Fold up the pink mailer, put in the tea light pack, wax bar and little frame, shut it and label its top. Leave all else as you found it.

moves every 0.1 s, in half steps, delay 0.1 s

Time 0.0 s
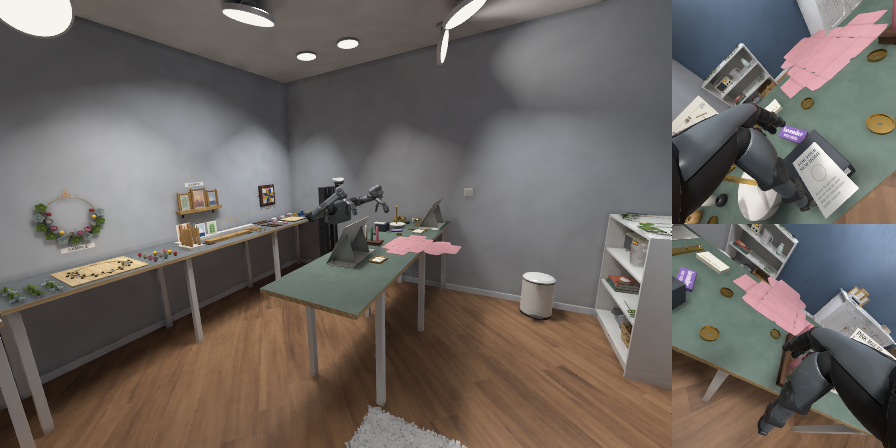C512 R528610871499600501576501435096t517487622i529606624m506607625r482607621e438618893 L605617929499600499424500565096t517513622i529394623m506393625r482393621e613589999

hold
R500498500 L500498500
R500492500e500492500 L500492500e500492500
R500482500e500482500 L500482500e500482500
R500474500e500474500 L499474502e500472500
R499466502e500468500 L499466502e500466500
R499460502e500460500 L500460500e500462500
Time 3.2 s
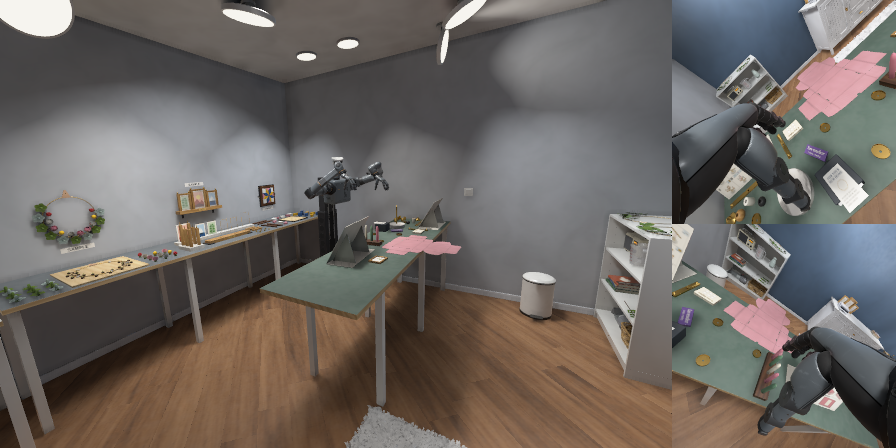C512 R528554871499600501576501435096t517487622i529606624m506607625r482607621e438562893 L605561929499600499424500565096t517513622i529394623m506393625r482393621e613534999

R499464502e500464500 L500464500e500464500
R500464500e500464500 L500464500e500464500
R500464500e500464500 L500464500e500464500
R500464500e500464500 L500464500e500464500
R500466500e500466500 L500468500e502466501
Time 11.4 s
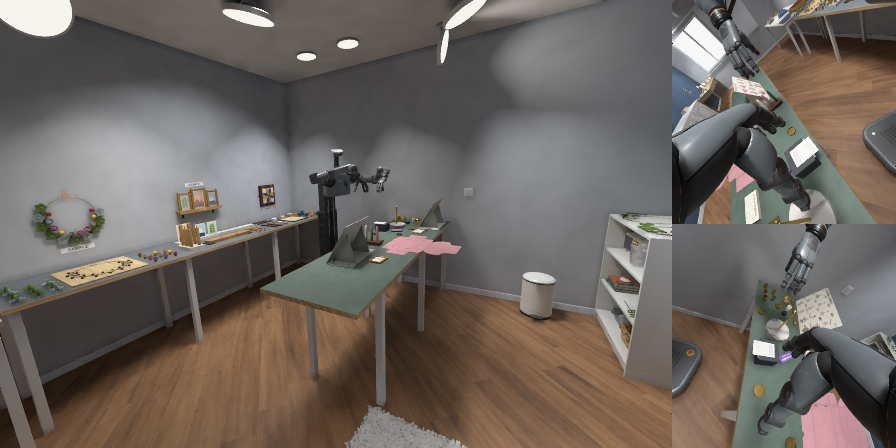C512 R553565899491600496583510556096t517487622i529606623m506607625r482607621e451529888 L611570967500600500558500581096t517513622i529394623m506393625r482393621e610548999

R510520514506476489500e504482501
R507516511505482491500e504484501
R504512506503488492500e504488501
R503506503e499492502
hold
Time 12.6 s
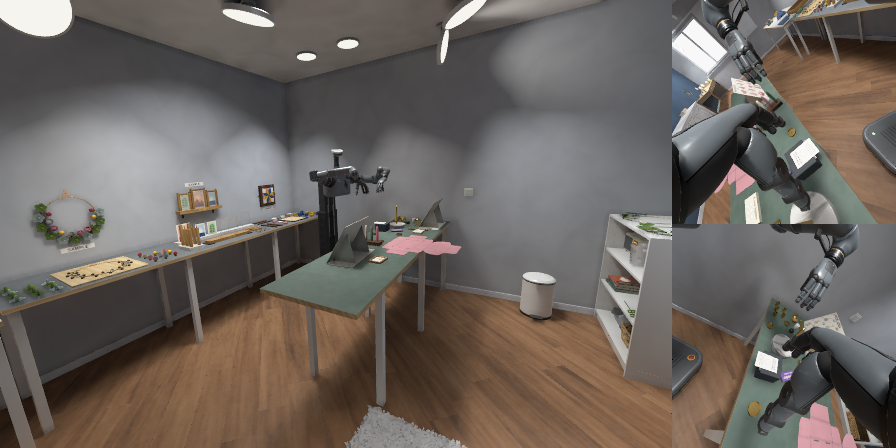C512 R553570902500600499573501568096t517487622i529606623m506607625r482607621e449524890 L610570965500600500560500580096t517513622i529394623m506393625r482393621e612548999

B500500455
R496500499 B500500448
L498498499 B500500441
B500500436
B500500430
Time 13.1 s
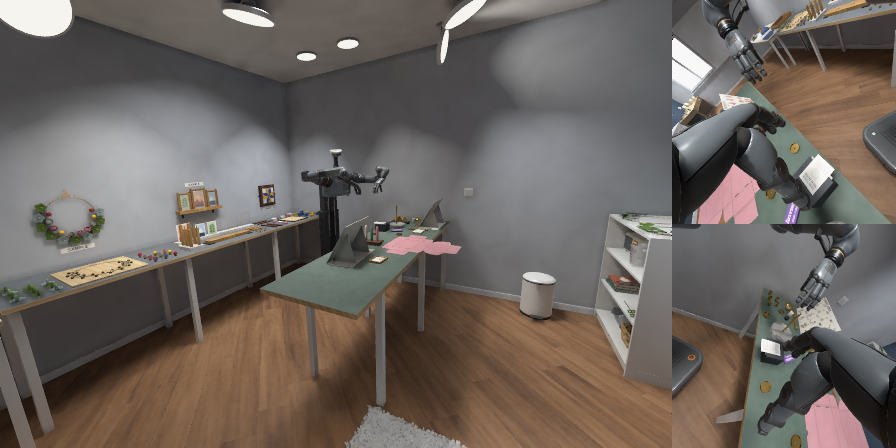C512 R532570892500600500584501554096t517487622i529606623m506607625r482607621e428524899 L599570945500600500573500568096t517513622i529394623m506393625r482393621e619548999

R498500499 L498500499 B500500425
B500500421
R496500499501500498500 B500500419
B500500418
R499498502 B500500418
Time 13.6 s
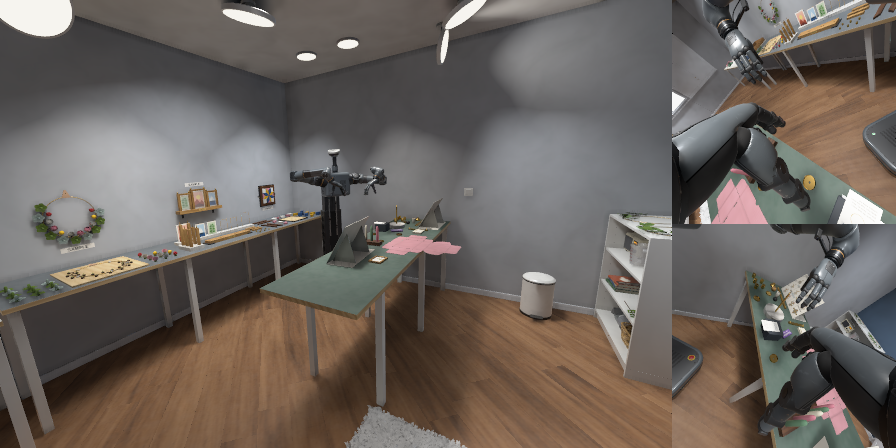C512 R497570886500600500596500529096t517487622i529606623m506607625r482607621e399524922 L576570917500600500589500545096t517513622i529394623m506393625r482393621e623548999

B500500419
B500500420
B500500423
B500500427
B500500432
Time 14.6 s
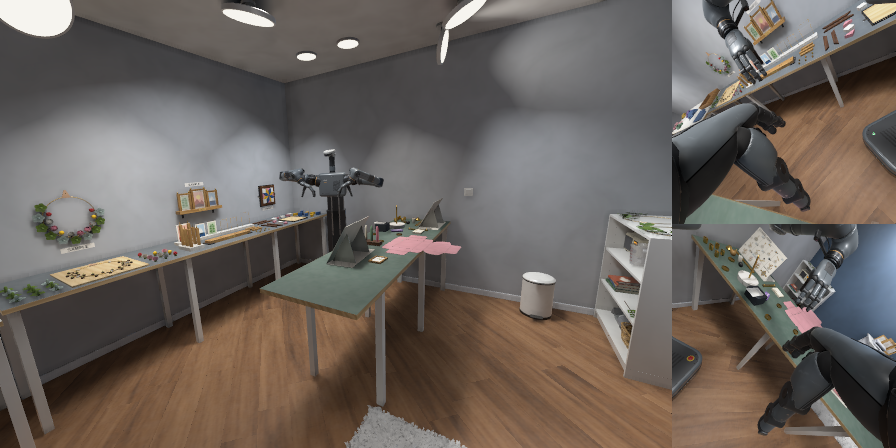C512 R431570901500600500597500476096t517487622i529606623m506607625r482607621e365524982 L515570888500600500600500494096t517513622i529394623m506393625r482393621e601548941

B500500477
L504500501 B500500486
R504498500
L504500500 B503500500
B509500501
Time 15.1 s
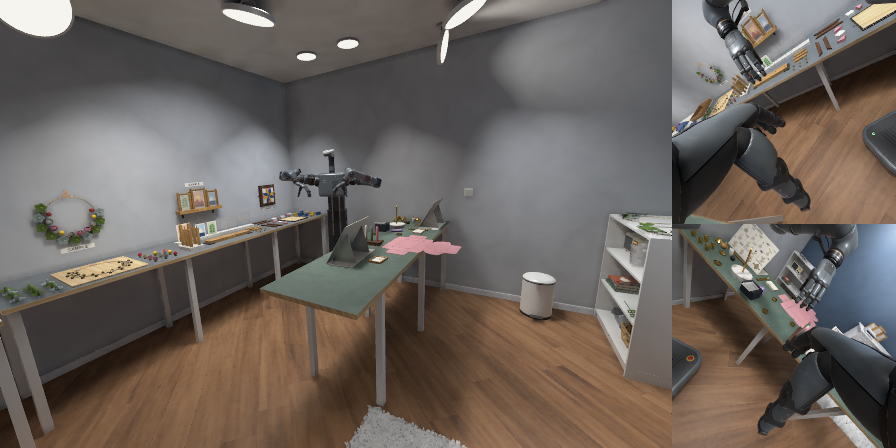C512 R423570906500600500595500468096t517487622i529606623m506607625r482607621e363524991 L505570887500600500599500486096t517513622i529394623m506393625r482393621e595548933

B515500500
B522500500
B528500500
B534500500
B539500500
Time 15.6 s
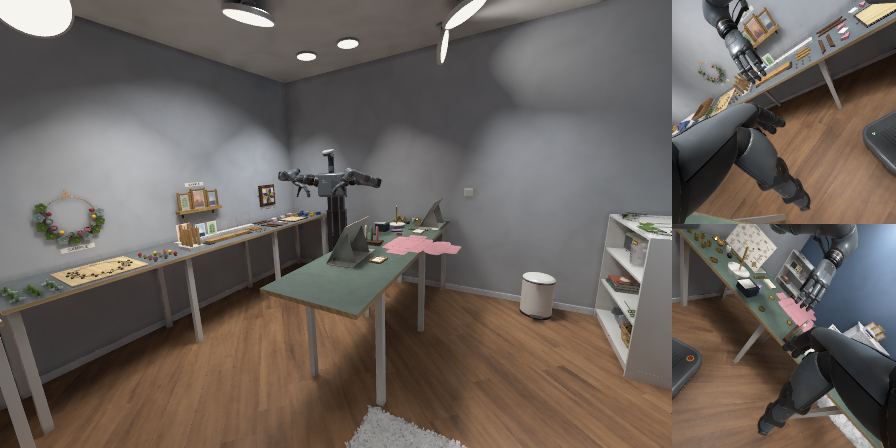C512 R421569897500600500595500469096t517487622i529606623m506607625r482607621e361524982 L504570878500600500599500486096t517513622i529394623m506393625r482393621e594548924

B544500500
B549500500
B553500500
B557500501
B560500501
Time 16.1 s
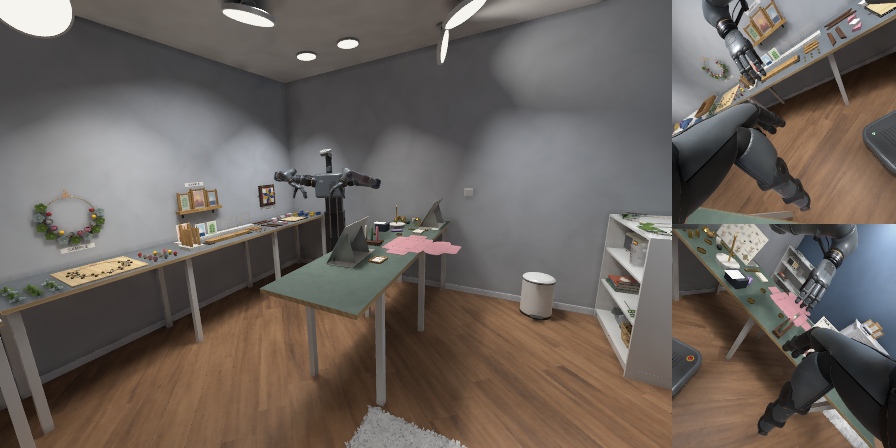C512 R415569873500600500595500469096t517487622i529606623m506607625r482607621e355524958 L498570854500600500599500486096t517513622i529394623m506393625r482393621e588548900

B564500501
L500500500 B566500500
B568500500
B569500500
B570500500
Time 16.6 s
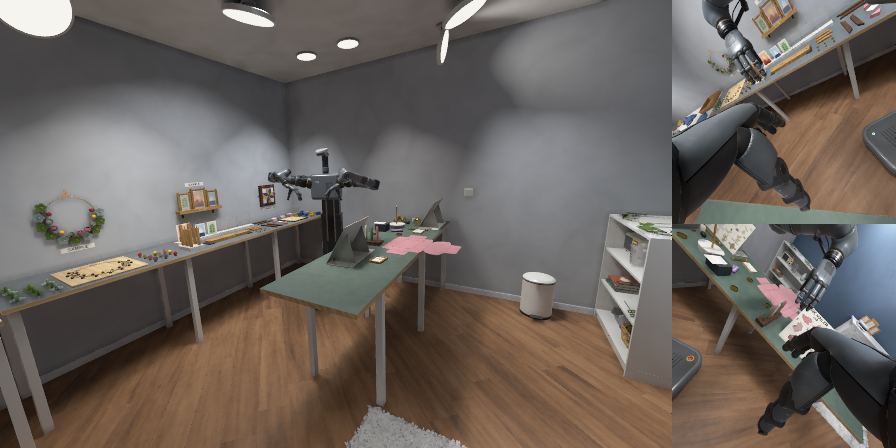C512 R408569838500600500595500469096t517487622i529606623m506607625r482607621e347524924 L491570819500600500599500486096t517513622i529394623m506393625r482393621e580548866

B570500500
B570500500
B569500501
B567500501
B564500500
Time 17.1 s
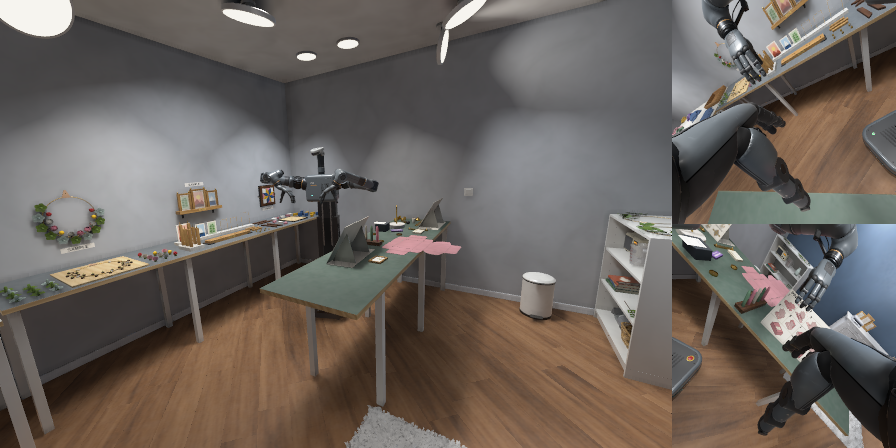C512 R399569801500600500595500469096t517487622i529606623m506607625r482607621e339524886 L482570782500600500599500486096t517513622i529394623m506393625r482393621e572548829

B562500500
B559500500
B554500500
B551500500
B546500500
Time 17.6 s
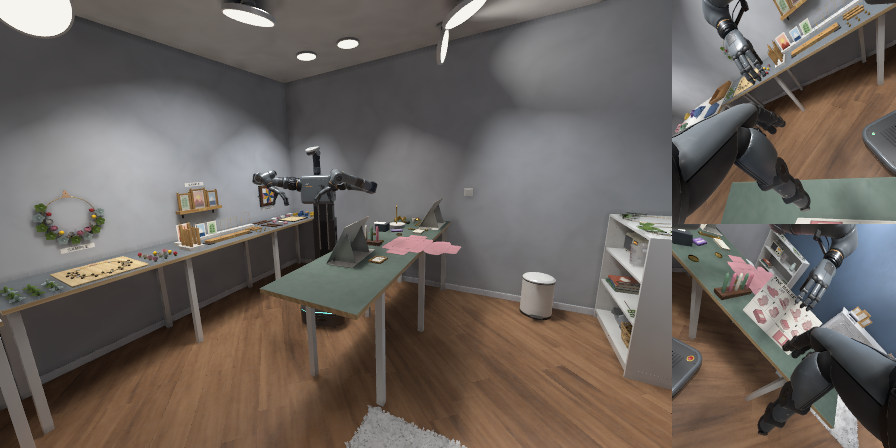C512 R392570769500600500595500469096t517487622i529606623m506607625r482607621e332524854 L475570750500600500599500486096t517513622i529394623m506393625r482393621e565548797

B541500501
B535500500
B530500500
B524500500
B518500500
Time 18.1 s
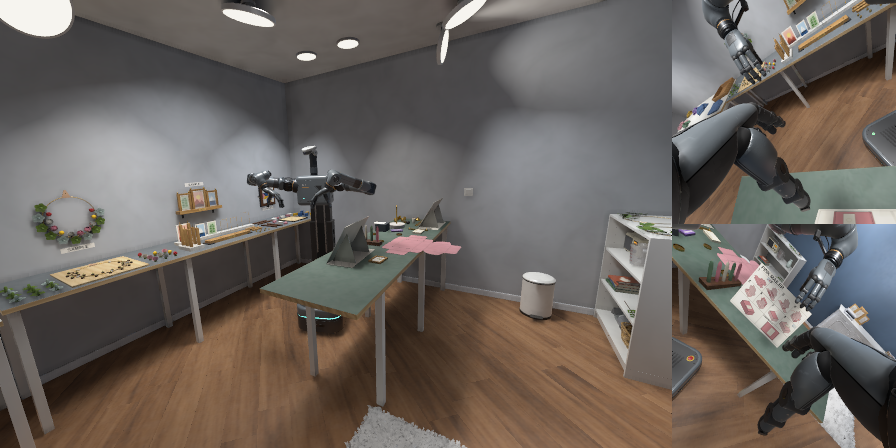C512 R387570747500600500595500469096t517487622i529606623m506607625r482607621e327524833 L470570729500600500599500486096t517513622i529394623m506393625r482393621e560548776

B511500500
B505500500
B501500503
B500500510
B500500519
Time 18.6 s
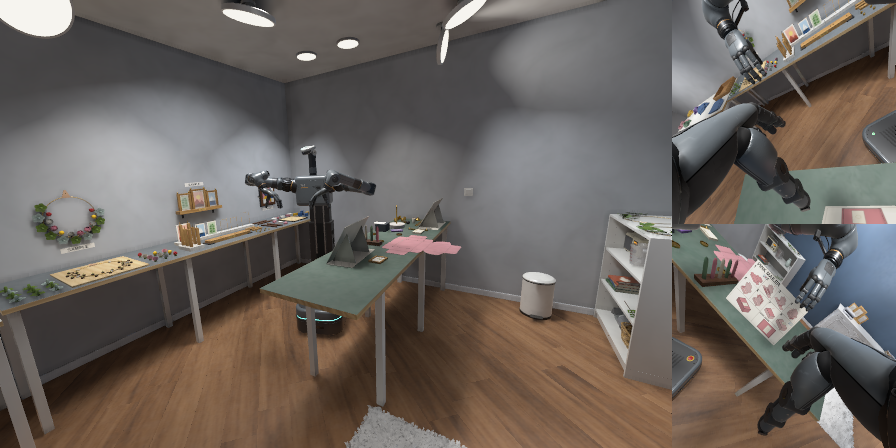C512 R386570742500600500595500469096t517487622i529606623m506607625r482607621e326524828 L469570724500600500599500486096t517513622i529394623m506393625r482393621e559548771

B500500528
R503502497 L503502497 B500500535
B500500543
R504500501 B500500549
R502498501500498500500 B500500555
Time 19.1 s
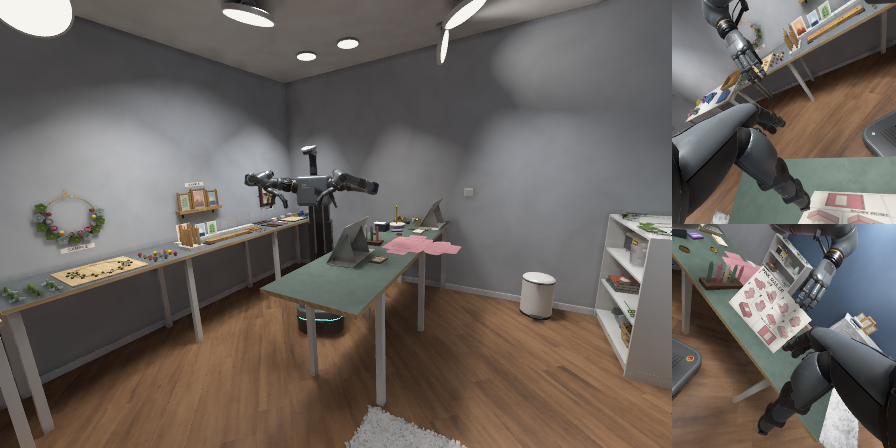C512 R398570736500600500598500480096t517487622i529606623m506607625r482607621e329524814 L483570726500600500600500497096t517513622i529394623m506393625r482393621e567548783

B500500561
L502500501 B500500567
R503500499 B500500572
B500500575
B500500579
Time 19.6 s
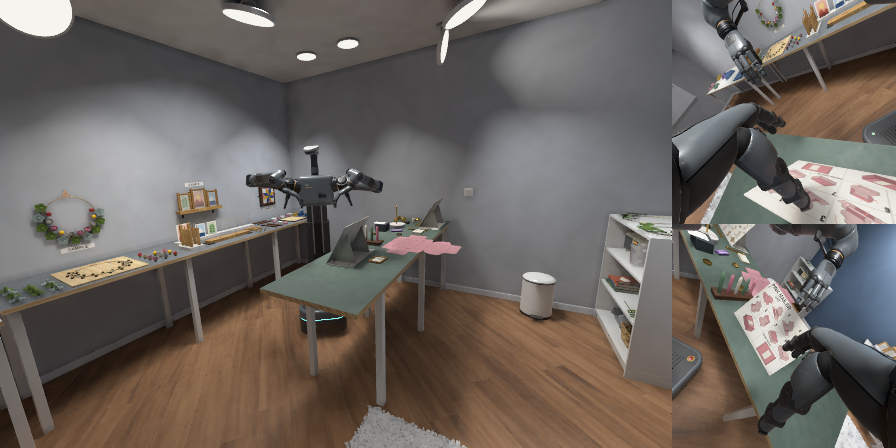C512 R427570726500600500600500504096t517487622i529606623m506607625r482607621e341525785 L511570736500600500598500521096t517513622i529394623m506393625r482393621e580548811

B500500581
B500500583
B500500584
L502500501 B500500584
B500500583
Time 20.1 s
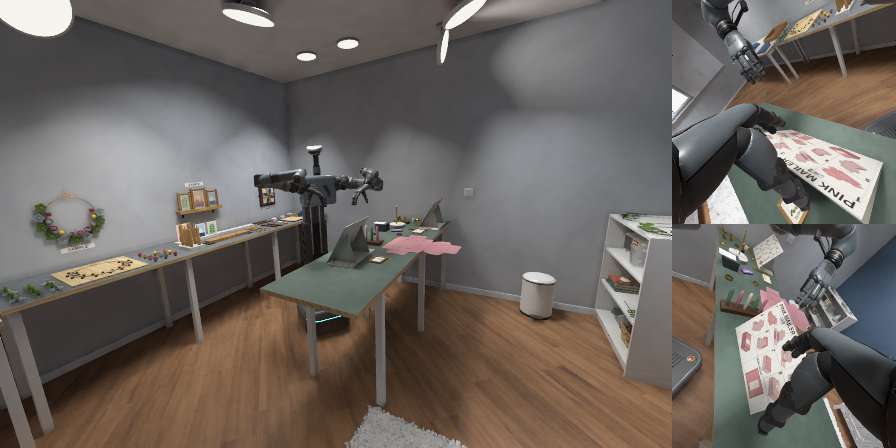C512 R466570723500600500594500534096t517487622i529606623m506607625r482607621e366525754 L543570759500600500587500549096t517513622i529394623m506393625r482393621e585548851

L499498502500498500500 B500500581
B500500579
L497500501500500500500 B500500576
B500500571
B500500567
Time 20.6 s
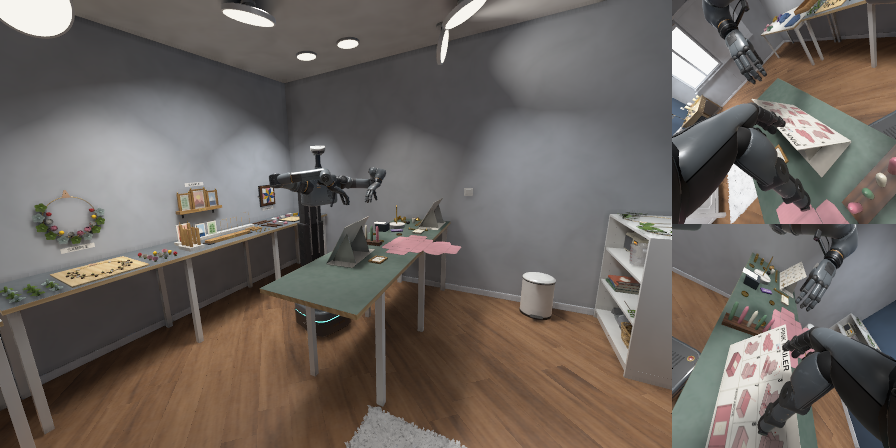C512 R503570733500600500580500560096t517487622i529606623m506607625r482607621e399525732 L566570790500600500568500573096t517513622i529394623m506393625r482393621e579548890

B500500561
L498498499 B500500555
L499498497 B500500548
B500500541
R498500499 B500500533
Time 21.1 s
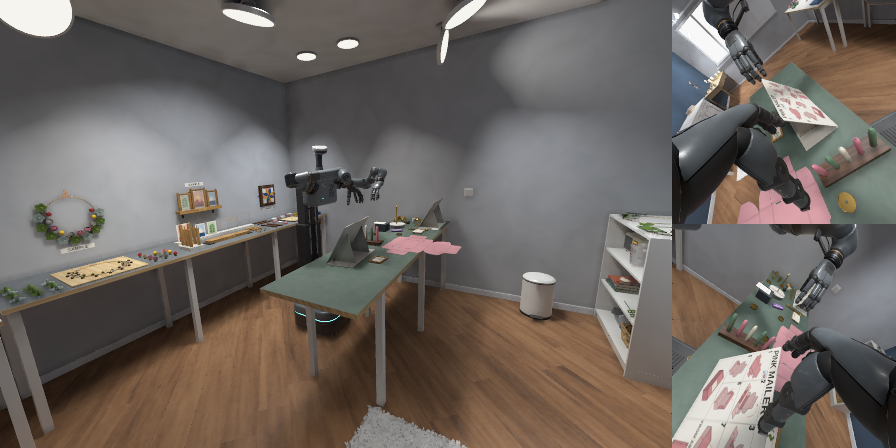C512 R528570747500600500564500577096t517487622i529606623m506607625r482607621e427525723 L577570816500600500550500587096t517513622i529394623m506393625r482393621e567548917

R496500499 B500500526
B500500518
L499500497 B500500510
R499500497
R499500497
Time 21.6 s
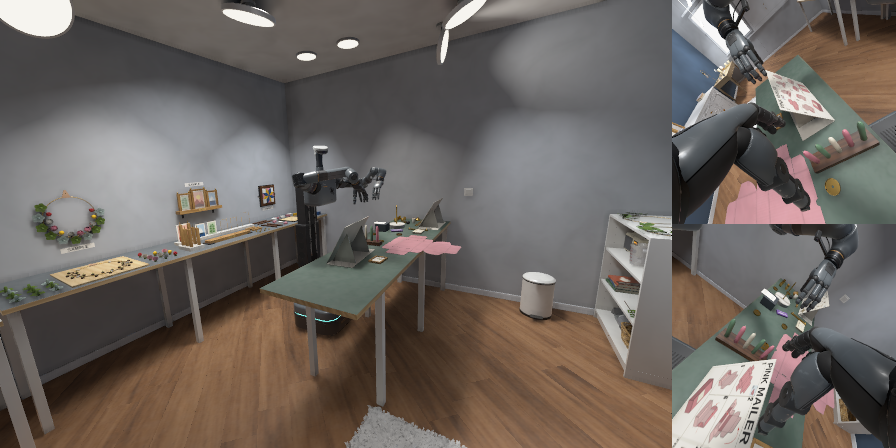C512 R537570754500600500557500582096t517487622i529606623m506607625r482607621e438524721 L580570827500600500542500591096t517513622i529394623m506393625r482393621e561548927

hold
hold
hold
hold
B505500500
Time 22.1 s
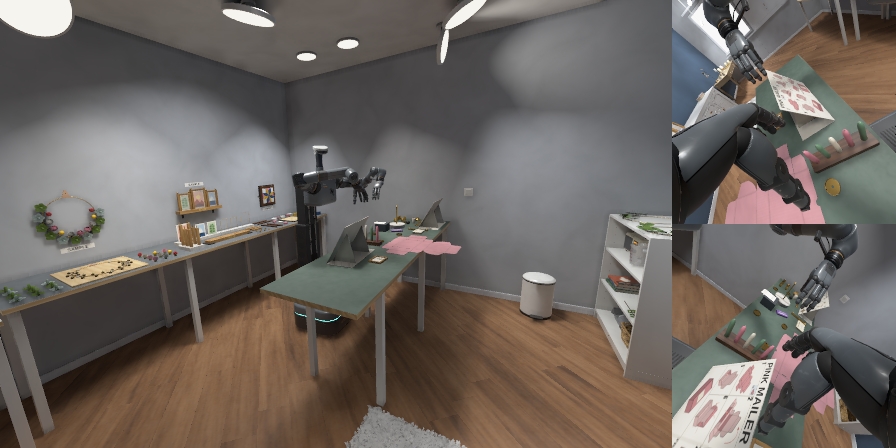C512 R537570753500600500557500582096t517487622i529606623m506607625r482607621e438524721 L580570827500600500542500591096t517513622i529394623m506393625r482393621e561548927

B515500500
B527500500
B537500500
B547500500
B554500500
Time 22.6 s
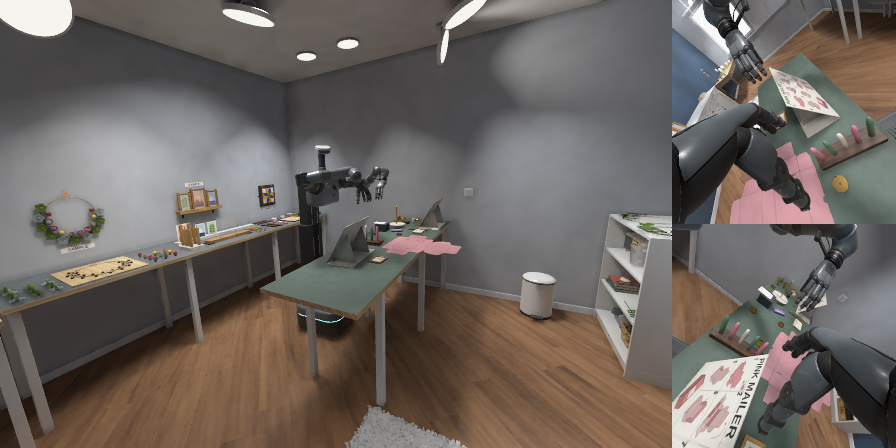C512 R545569749501600500557500582096t517487622i529606623m506607625r482607621e447524716 L588570822500600500542500591096t517513622i529394623m506393625r482393621e570548921

B559500500
B562500500
B562500500
B561500500
B557500500
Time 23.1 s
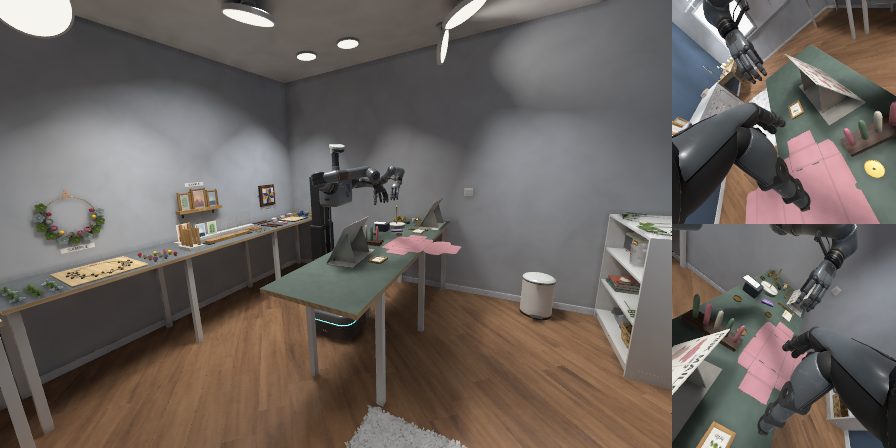C512 R573570732500600500557500582096t517487622i529606623m506607625r482607621e474524700 L616570806500600500542500591096t517513622i529394623m506393625r482393621e598548905

B552500500
B544500500
B534500500
B523500500
B512500500
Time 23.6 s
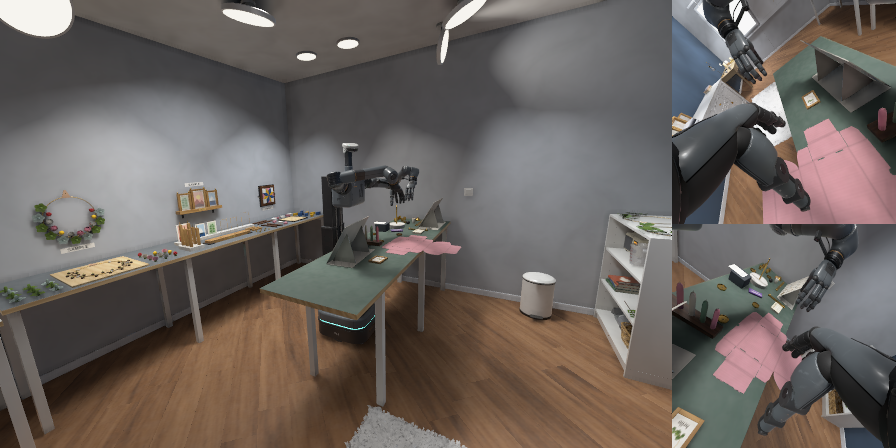C512 R597570718500600500557500582096t517487622i529606623m506607625r482607621e497524687 L640570792500600500542500591096t517513622i529394623m506393625r482393621e620548892

hold
hold
hold
hold
hold
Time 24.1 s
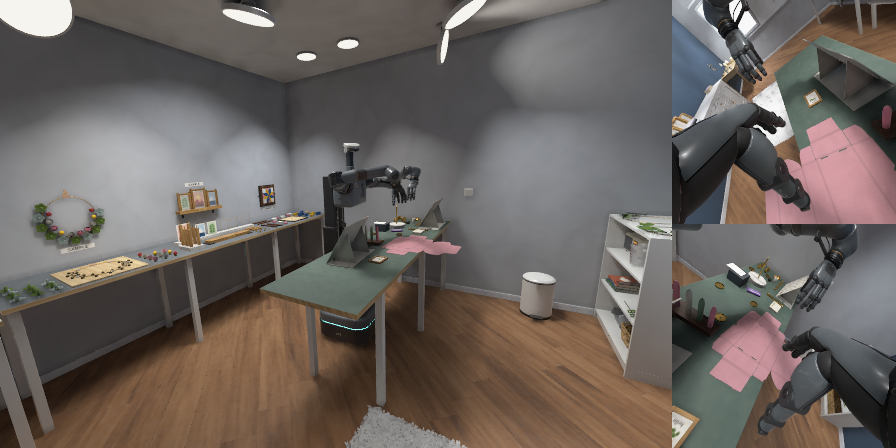C512 R598569718500600500557500582096t517487622i529606623m506607625r482607621e499524685 L641570791500600500542500591096t517513622i529394623m506393625r482393621e623548891

hold
Lm500508500r500502501
Lm500530495r502525501
Li500501500m500553475r505555485
Lm500552455r504559459
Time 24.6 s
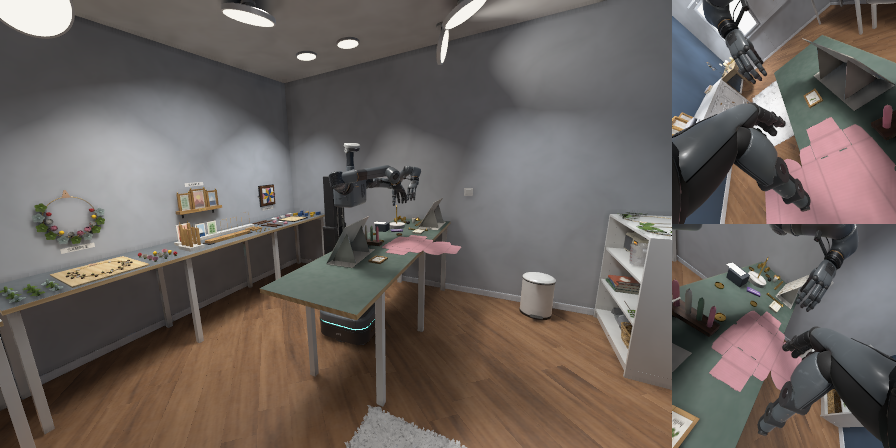C512 R599570717500600500557500582096t517487622i529606623m506607625r482607621e499524685 L641570791500600500542500591096t517513622i529394623m506405624r483400622e623548891

Lm500531458r502538450
Lm500510475r500514465
hold
Lr500501494
Lm500500499r500499495
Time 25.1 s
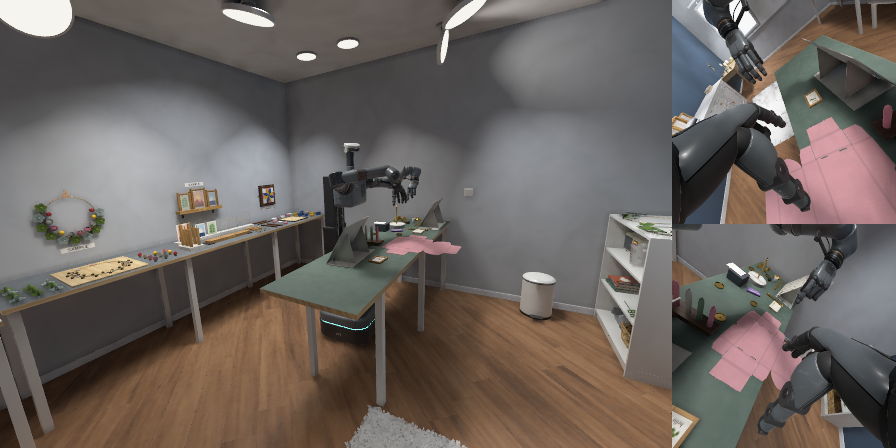C512 R599570717500600500557500582096t517487622i529606623m506607625r482607621e499524685 L641570791500600500542500591071t517513622i529395624m506456576r487461571e623548891

Rm500492500r500498500
Rm500470495r502475501
Ri500499500m500447475r505446485
Rm500448455r504441460
Rm500469458r502461447
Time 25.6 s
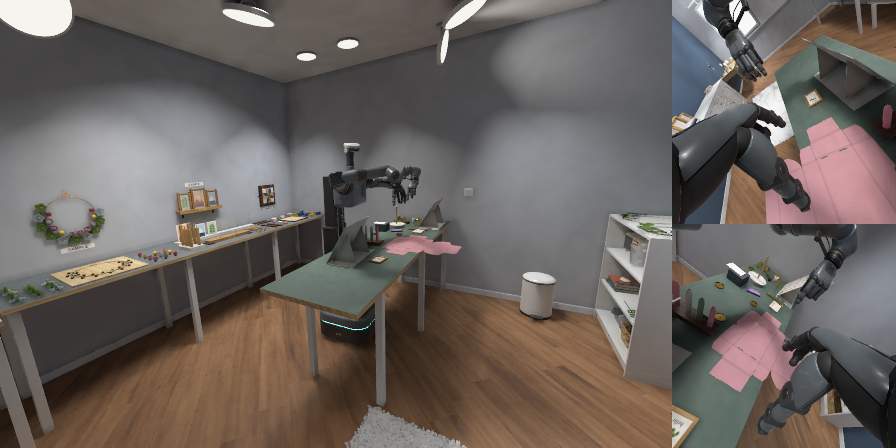C512 R599570717500600500557500582086t517487622i529606624m506574618r485579621e499524685 L641570791500600500542500591071t517513622i529395624m506456575r487460567e623548891

Rm500490475r501486465
hold
Rr500500495
R503506503t500503501i499492501m500500499r500501496 L505506504t500497501i499508502
R519534513501502498500t500508502i499486502 L523534513498494499500t500492502i499514502
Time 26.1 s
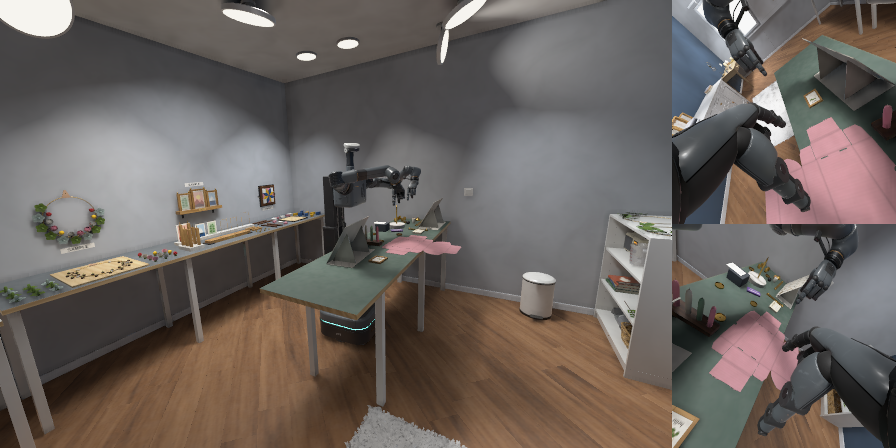C512 R599570717500600500557500582071t517487622i529605624m506544576r487540570e499524685 L641570791500600500542500591071t517513622i529395624m506456575r487460567e623548891

R532562522503506499500t500512502i499484498 L542562524497490501500t500488501i499515498
R539574527503506499500t500510501i499487493 L551574529497488501500t500490501i499511495
R541574528503506499500t500510497i499488486 L553574530497488501500t500490498i500510489
R539574527501506496500t500510492i499490487 L551574529498486499500t500489492i499511487
R537574526501506496500t500511487i500497493 L547574528498488499500t500488486i500507491
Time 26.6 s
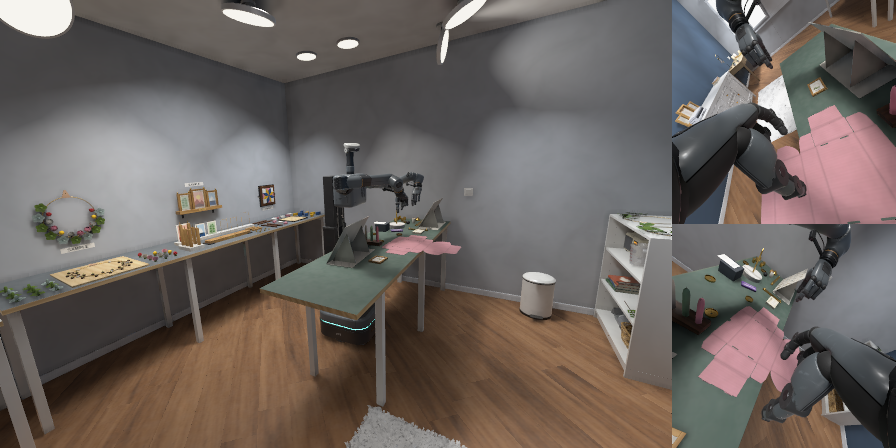C512 R607585723501600502561498580046t517501624i527582617m506544575r487541567e507532684 L652585797499600498534502594047t517499623i527415619m506456575r487460567e619552895

R538572525501506496500t500511486i500498497e540530500 L547572528496488499500t500489486i500503495
R538574525503506497500t500508500i500494498m500500499r500500499 L550572527496488500500t500494497i500501499
R539574527503506497500t500499501i500498499m500500499r500499500 L551574529497488501500t500491502i499511496m500500497r500500498
R539574527501506496500t500500499i500499499m500500501 L549574529498488499500t500500499i500499500m500499500r500501500
R540572525501506496500t501509495i500493498m500500498r500500498 L549572529498488499500t501492494i500507497m500500499r500500499
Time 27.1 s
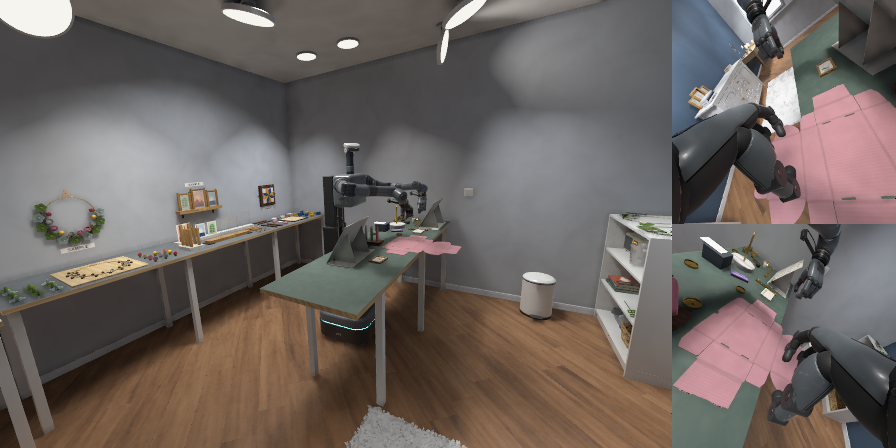C512 R617605730503600504565495576027t517515614i526574609m506544574r487540567e518542684 L666605804498600495523506597026t517483612i526426609m506456574r487459566e616559896

R537574526503508499500t500499497i500501501m500500501r500501500 L547572528498486499500t500502495i500495501m500500502r500500501e500524489
R537574526503508499500t500498500i500501501 L549572529498486499500e501524485
R540574525501506496500t500498498i501505501m500500501r500500501 L550572527496488499500m500500501e503528480
R540574525501506496500 L550574527496488499500
R537574526501506496500 L549574529498488499500
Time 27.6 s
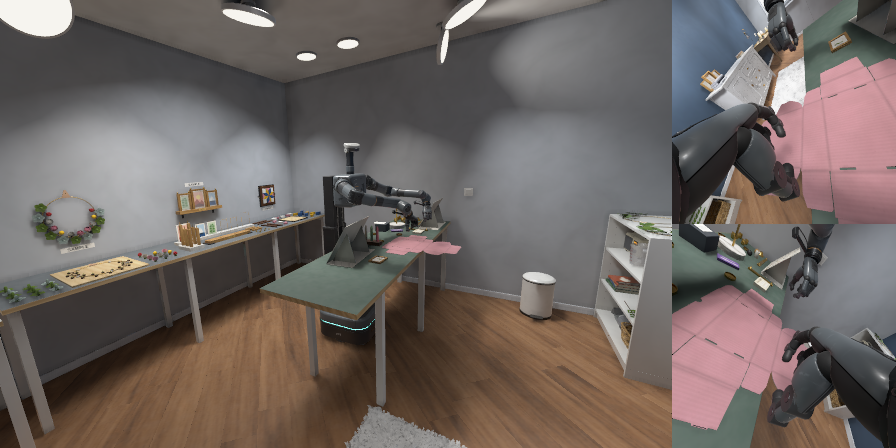C512 R628625738505600506569492572027t517515610i526574609m506544575r487541567e529554689 L679625811499600492511508599026t517483607i527424609m506456575r487460566e616567892

R538572525501506496500 L549572529498488499500
R534568523501506496500 L544566525498488499500
R521540512501504498500e521520518 L525538513
Re509500505 L507512505
hold
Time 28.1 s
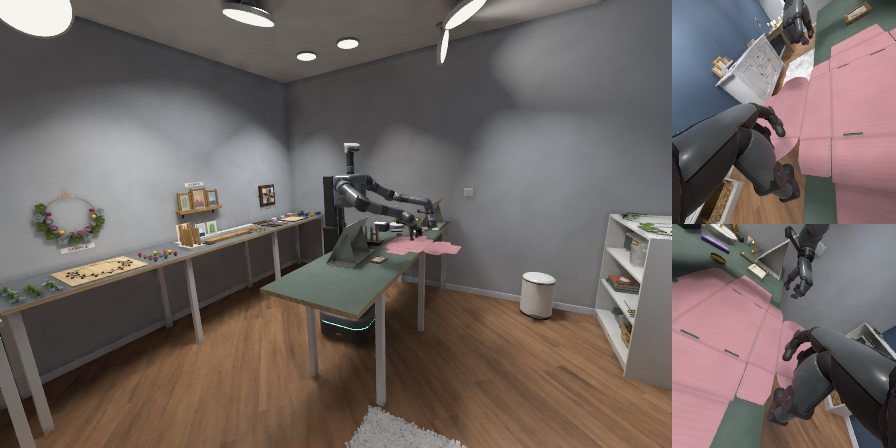C512 R637642744507599507572490569026t518517608i527576609m506544575r487540567e538565696 L691643818499599490501510599027t517483607i527424609m506456575r487460566e618574883

hold
hold
R502506501 L502506501
R502538501 L502538501
R502570501 L500570500
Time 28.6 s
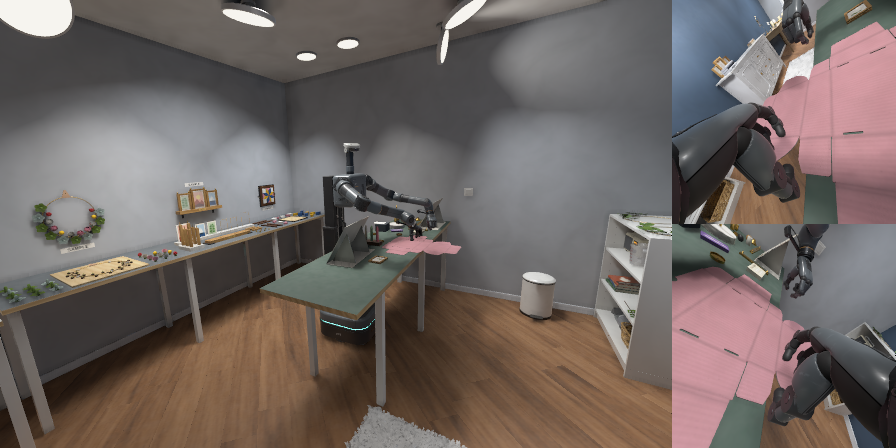C512 R637642744507599507572490569026t518517608i527576609m506544575r487540567e539565696 L691643818500599490501510599027t517483607i527424609m506456575r487460566e618574883

R502584501 L500582500
R503578499 L502578501
R501560498 L501558503500500500500
R500538500 L499536502
R498526499 L499526502
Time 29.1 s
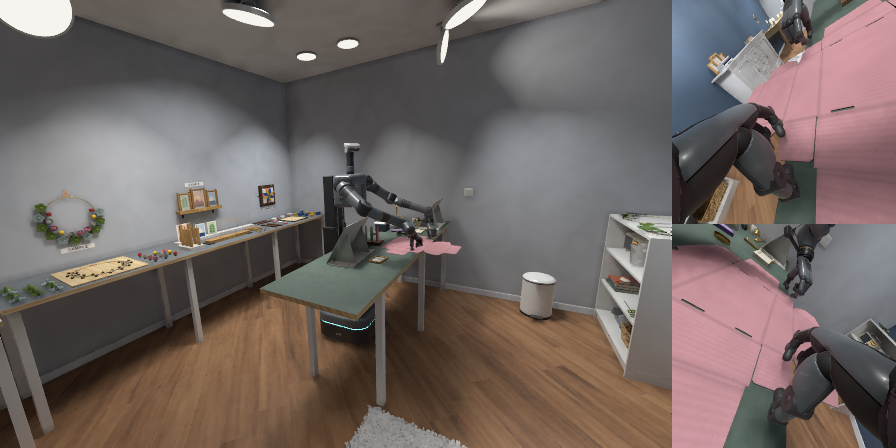C512 R637661744507599508572490569026t518517608i527576609m506544575r487540567e542575703 L692662818500599489501511599027t517483607i527424609m506456575r487460566e618581871

R498524499 L498524499
R500516500 L498520499
Lt499501501
Rt500499500
hold
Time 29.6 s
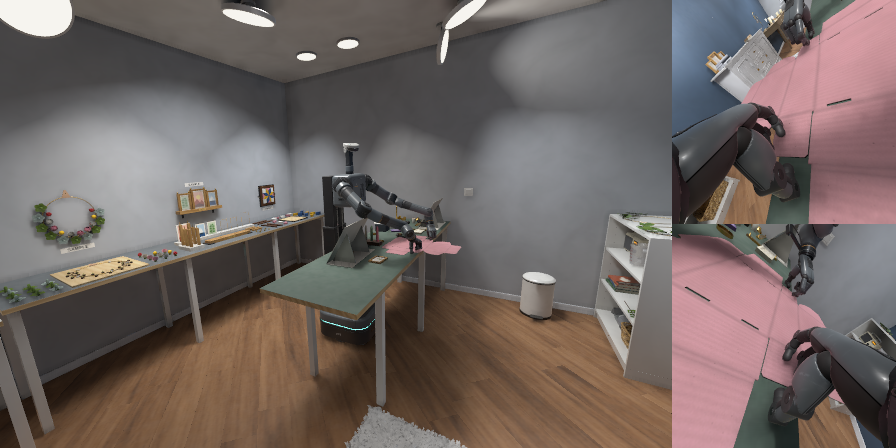C512 R637666744508599507572489569026t518517607i527576609m506544575r487540567e542578706 L692664818501600490501510600026t518483607i527424609m506456575r487460566e619581867

R504506501
R507506505 L495518496t499502501
R510506508 L492514493
R511506510 L490514488
R510504512t499500500 L490512486t500501501
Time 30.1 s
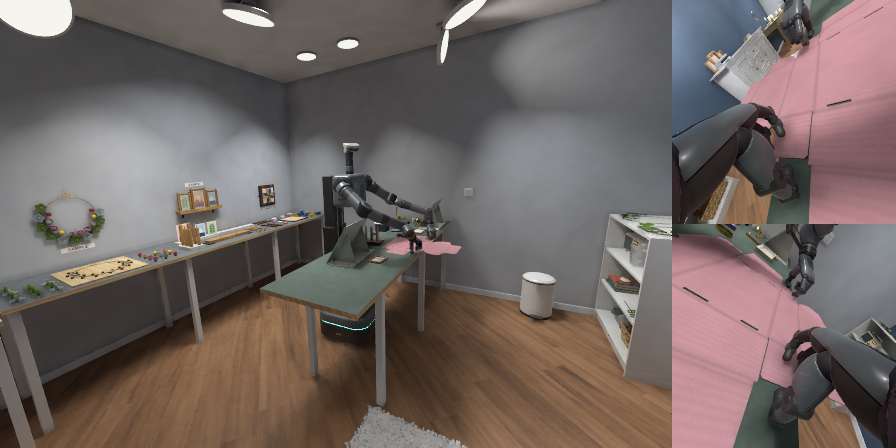C512 R638666745507599507572490569027t517516607i527576609m506544575r487540567e543578706 L691664817501600491501509600028t516484607i527424609m506456575r487460566e619582868

R509504512e509498503 L488510485t501500501
R507504509t500500501 L490508486
R506504507 L493508491t502500501
hold
Lt503499501
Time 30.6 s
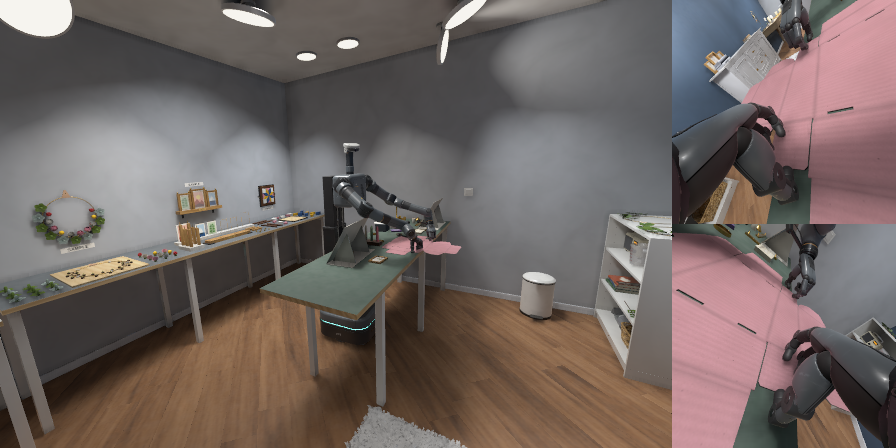C512 R639666747507600507572490569028t517516608i527576609m506544575r487540567e545577707 L690664815501600491501509600028t515485608i527424609m506456575r487460566e618583870

Rt500501500
R503504503 L496508494t504499501
R504494506t500502500 L496498494t504498501
R506484507 L494488493497498501500t504498500e498492523
R507472509 L493476491t504497499e496490528
R508464514 L490466488
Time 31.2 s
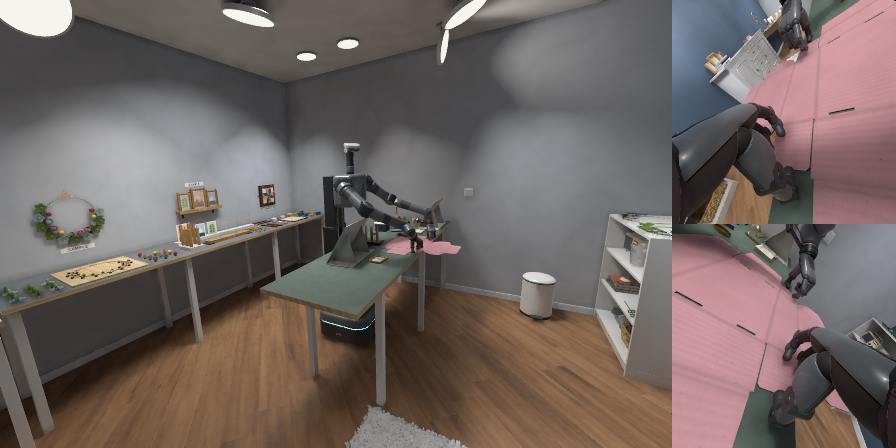C512 R640665746507600507572491569029t516515609i527576609m506544575r487540567e545576706 L690663815500600490501510600029t517486609i527424609m506456575r487460566e617582872

R510458521t501504498 L486460480t503496498
R514456526503498499500t502505497 L482460474497500501500t503495498
R520462533501496496500 L476464468496508500500t504495498
R522470540502494494500t503506497 L473472464492516497500t504494498
R522478540503492492500 L472484466489524494500
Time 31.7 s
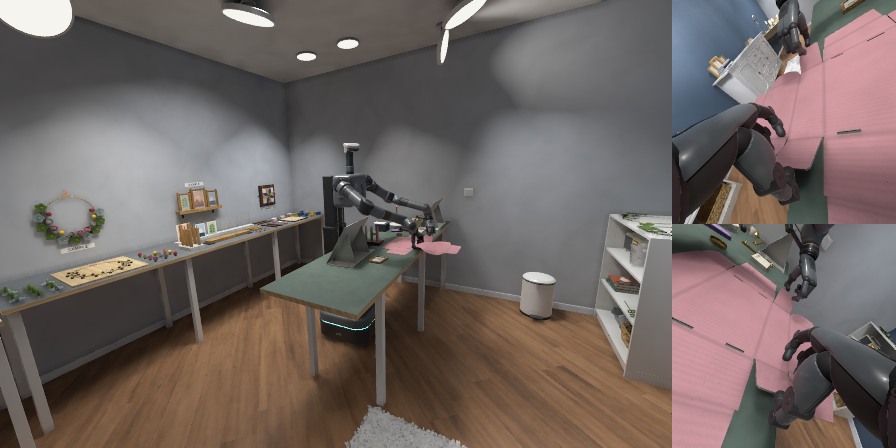C512 R642654750508600506571490570028t516515608i527576609m506544575r487540567e546572704 L687652812501599489504510599029t517485608i527424609m506456575r487460566e616579879

R520490539503488491500 L471494468488530493500
R519502537503488491500 L471502470487534495500
R517508534503488492500t501499500 L474502473488534493500
R516494527502488490500t499497501 L475494476488532491500t500500501
R508490524502490490500t499497502 L473492481490530492500t498503501
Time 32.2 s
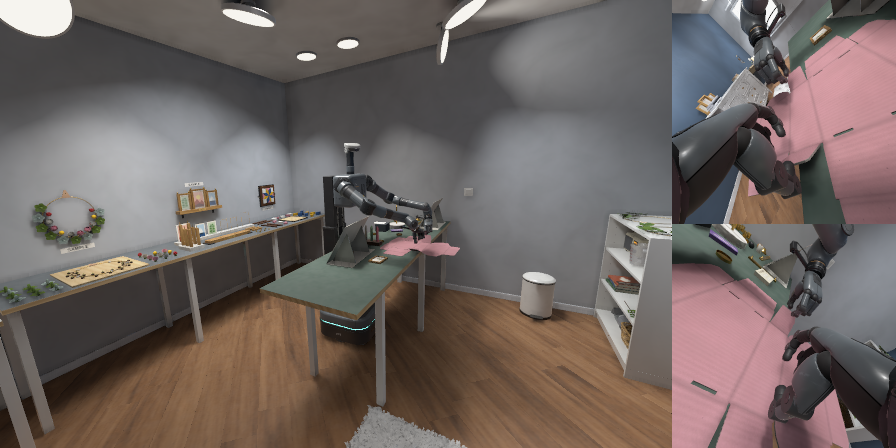C512 R647651759514599509563484576024t518520606i527576609m506544575r487540567e549573707 L680649804504598479531519593024t520480607i527424609m506456575r487460566e616580879

R503494516502494494500 L483494489495520496500
R502498505 Lt498503500
L501502498500500500500
hold
hold
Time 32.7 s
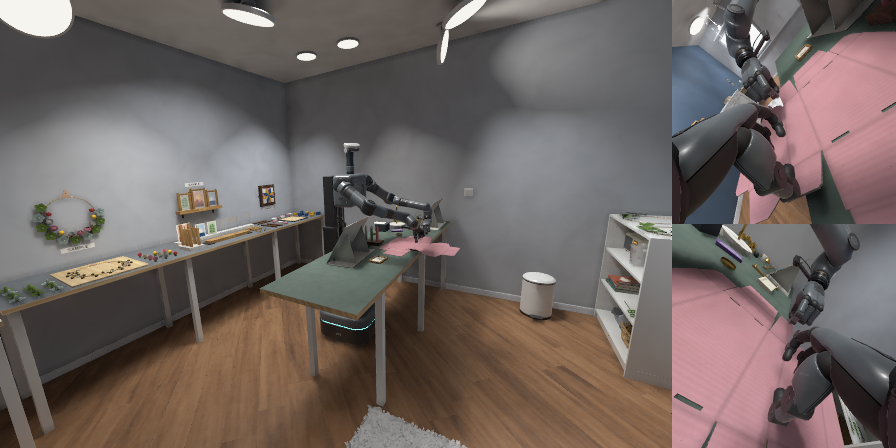C512 R649650762518598511558481579027t518517608i527576609m506544575r487540567e550574709 L676648801504597474545521587027t518483607i527424609m506456575r487460566e616581877

hold
hold
Lt500500502i500499502
Lt499504507i500493509m500499511
Lt499514514i501482515m500485534
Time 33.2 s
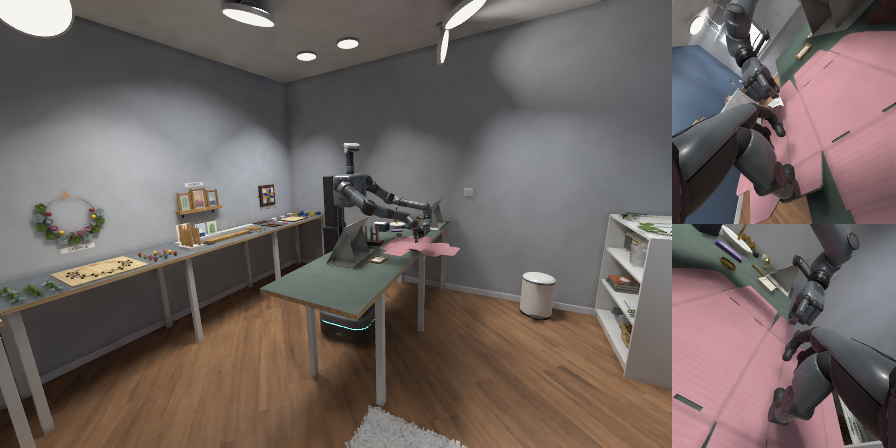C512 R649650762518598511558481579027t518517608i527576609m506544575r487540567e550574709 L676648801504597474545521587028t518484608i527424610m506456575r487460566e616581877

Lt499524513i502477512m500463546
Lt500524507i502482505m500443536
Lm500456515
Li500495499m500473502
Lm500488499
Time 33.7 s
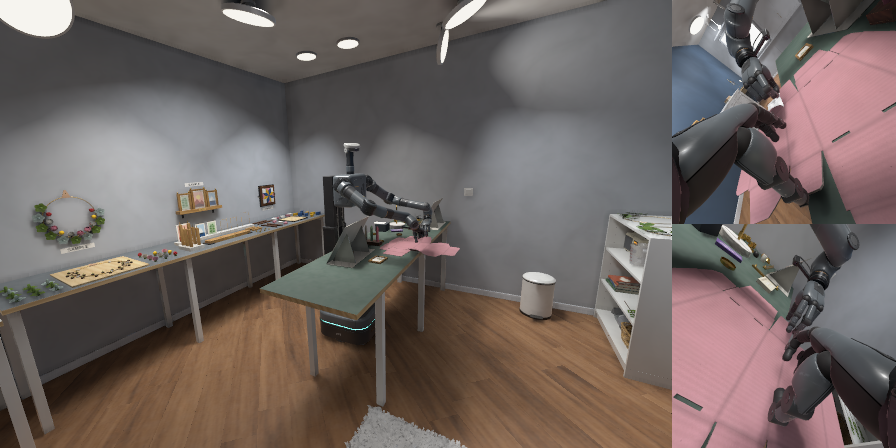C512 R649650762518598511558481579027t518517608i527576609m506544575r487540567e550574709 L676648801504597474545521587094t517511622i529397624m506405625r487460566e616581877

hold
Lt500501500
Rt500499501i500502503m500500501
Rt499494509i501509511m500502515
Rt499484514i502521515m500516536
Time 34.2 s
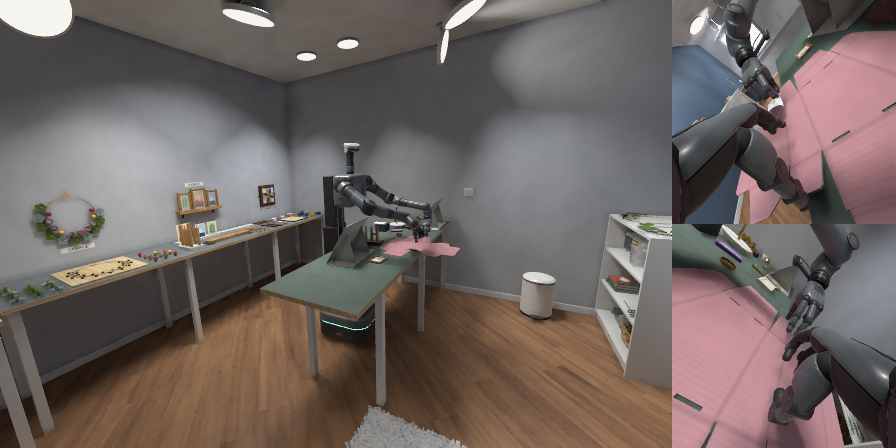C512 R649650762518598511558481579027t517517608i527576610m506544575r487540567e550574709 L676648801504597474545521587096t517513622i529395624m506393625r487460566e616581877

Rt500476512i502525510m500548545
Rt500477505i501516504m500559532
Rm500542512
Ri500503499m500522501
Rm500508500
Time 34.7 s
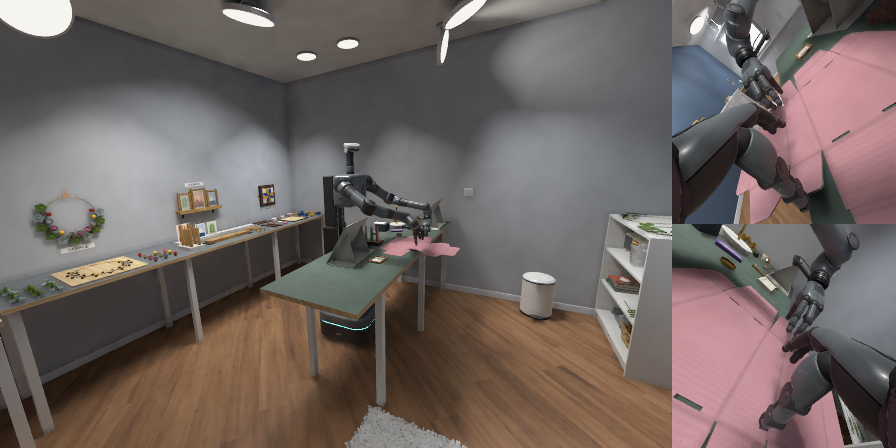C512 R649650762518598511558481579096t517489622i529604624m506599625r487540567e550574709 L676648801504597474545521587096t517513622i529395624m506393625r487460566e616581877

Rm500505500
Rt500502501i500501500m500499500 Lt500497501i500501500m500501500
R490496486499500497500t500512502i500496500m500493500e490492486 L502496505498504499500t500492502i499506501m500506500
R473492464500498496500t500518502i499491500m500488500e472488466 L506490513497508497500t500487502i499511501m500512500
R463488450500496496500i499488500m500488500 L506488517496510494500t500489501i499509499m500512500
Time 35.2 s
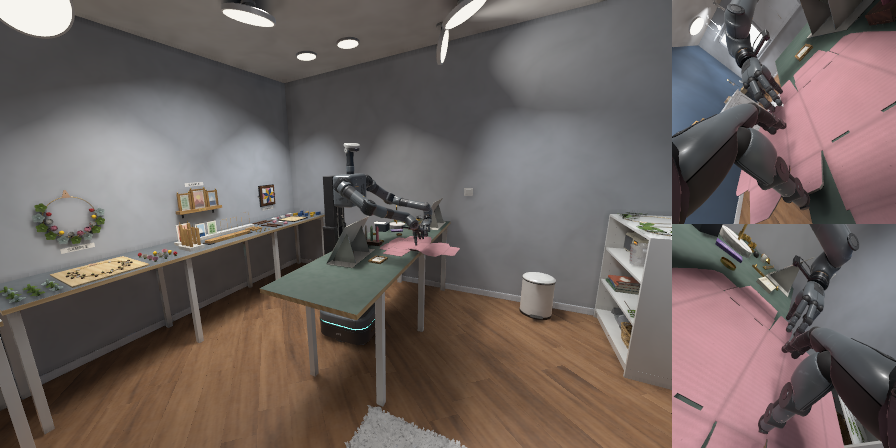C512 R648649761518598511558481579096t517491623i529602625m506604624r487540567e549573708 L677648802504596474546522586096t517510623i528400625m506395625r487460566e616581877

R458488446t500510500i499489500m500488500 L506488519496510494500t500489500m500512500
R460486447499498497500t500503500i500496500m500494500 L506488519498510495500t500491500i500506499m500511500
R461488449500496496500t500503500i500496500m500495500 L508488520498510495500t500497500m500505500
R464492453500496496500i500501500m500499500 L508492520496510494500t500496500i500505500m500504500
R465502455t501511499i500496500m500496500r500500499 L508500518496510494500t500493500i500503500m500503500r500500499
